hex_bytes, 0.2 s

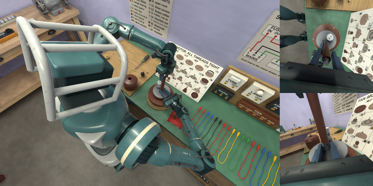R 136 796 498, -52 7 85, 86 0 52, 25. L 129 656 507, 0 100 0, 79 0 62, 35. Base. Camera 928, -3 85 52, 100 3 0

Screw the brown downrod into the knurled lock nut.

800800800800800800DD77FD8068077F77FC7D7AFA800800800
